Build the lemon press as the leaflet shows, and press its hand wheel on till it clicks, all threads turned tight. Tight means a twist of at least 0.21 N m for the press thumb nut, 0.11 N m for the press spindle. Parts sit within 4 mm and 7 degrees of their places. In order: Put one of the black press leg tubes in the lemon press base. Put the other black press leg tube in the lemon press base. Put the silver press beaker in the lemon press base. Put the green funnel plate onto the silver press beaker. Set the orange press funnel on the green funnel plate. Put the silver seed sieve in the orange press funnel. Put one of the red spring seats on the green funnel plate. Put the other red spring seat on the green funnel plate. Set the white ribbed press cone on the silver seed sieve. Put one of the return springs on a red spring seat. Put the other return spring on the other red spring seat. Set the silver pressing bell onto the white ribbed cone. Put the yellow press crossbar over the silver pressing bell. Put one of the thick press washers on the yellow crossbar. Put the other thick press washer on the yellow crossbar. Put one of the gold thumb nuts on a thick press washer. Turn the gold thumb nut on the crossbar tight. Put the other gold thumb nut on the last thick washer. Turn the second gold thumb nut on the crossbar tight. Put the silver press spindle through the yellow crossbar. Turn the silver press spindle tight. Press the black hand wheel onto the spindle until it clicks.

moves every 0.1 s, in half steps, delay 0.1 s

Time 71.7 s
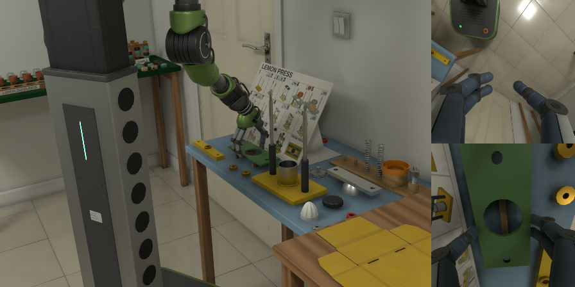C521 R518665670501600498415500448078t500453645i512548647m488548647e476558598 L392589735500600500413500550032t500525646i512476646m488476646e381556648

R497448499
R499466498
hold
hold
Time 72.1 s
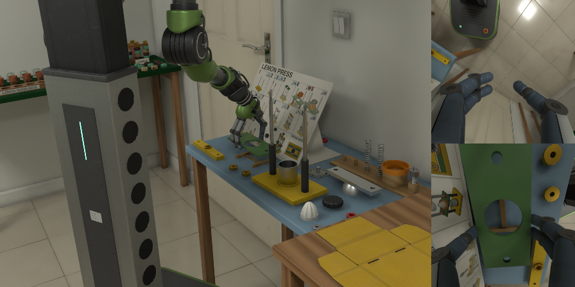C521 R517658670501600498415500448078t500453645i512548647m488548647e474558594 L392589735500600500413500550032t500525646i512476646m488476646e381556648

hold
hold
R491488497498496501500
R478476497497492499500
R458454493499482498500
